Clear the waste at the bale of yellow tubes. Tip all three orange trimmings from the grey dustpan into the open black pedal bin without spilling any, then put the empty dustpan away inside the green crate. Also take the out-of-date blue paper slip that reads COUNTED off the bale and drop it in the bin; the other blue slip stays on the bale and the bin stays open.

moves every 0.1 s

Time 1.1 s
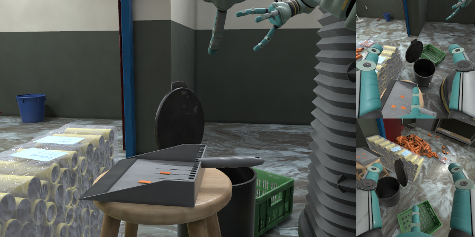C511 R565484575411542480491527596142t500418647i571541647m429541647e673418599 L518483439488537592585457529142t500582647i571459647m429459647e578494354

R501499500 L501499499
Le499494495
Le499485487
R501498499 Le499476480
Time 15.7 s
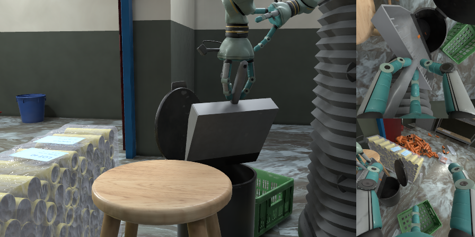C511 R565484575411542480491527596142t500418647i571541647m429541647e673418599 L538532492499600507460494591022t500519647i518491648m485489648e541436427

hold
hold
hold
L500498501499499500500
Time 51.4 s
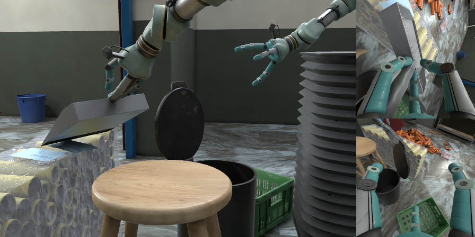C511 R565515575411542480491527596142t500418647i571541647m429541647e674450599 L459530484442571539431431522022t500519647i519494648m487486648e540464413

L505496496500500499500
L505496496
L505496496499500499500
L505496496
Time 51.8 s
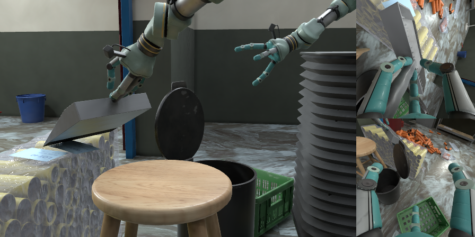C511 R565515575411542480491527596142t500418647i571541647m429541647e674450599 L460529483443572538430432522022t500519647i519494648m487486648e540463412

L505496497
L505497498
L504497498499501500500
L503497498
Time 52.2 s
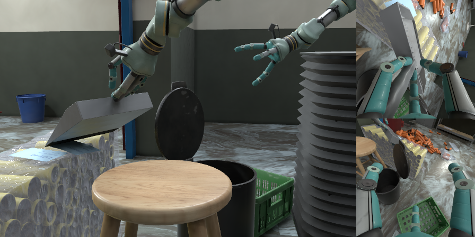C511 R565515575411542480491527596142t500418647i571541647m429541647e674450599 L461529482443573538429433523022t500519647i519494648m487486648e540462411

L502497498500500500500
hold
hold
hold
L502498499
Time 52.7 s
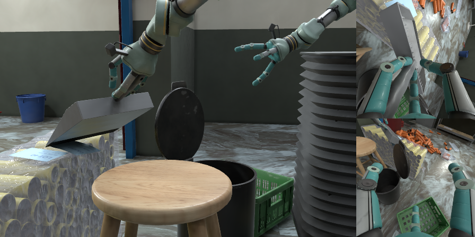C511 R565515575411542480491527596142t500418647i571541647m429541647e674450599 L462528482443573538429433523022t500519647i519494648m487486648e540461410

L503498498
L504498497
L505498496
L505498496
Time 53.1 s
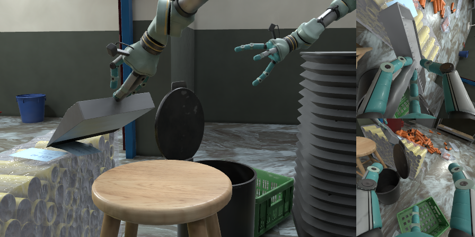C511 R565515575411542480491527596142t500418647i571541647m429541647e674450599 L463529481443573538429433523022t500519647i519494648m487486648e540461409

L505498496
hold
L503497498
hold
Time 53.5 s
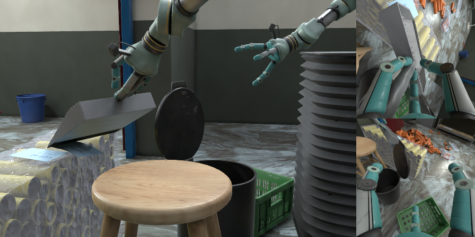C511 R565515575411542480491527596142t500418647i571541647m429541647e674450599 L463528481443573538429433523022t500519647i519494648m487486648e540460408

hold
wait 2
L501498500501500501500
L500497500502500502500
L499495500
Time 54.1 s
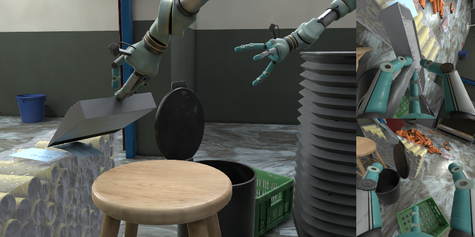C511 R565515575411542480491527596142t500418647i571541647m429541647e674450599 L463528481443572538430432523023t500519647i519494648m487486648e540460408

L499492500
L499491501501500501500
L499491501
L500493500
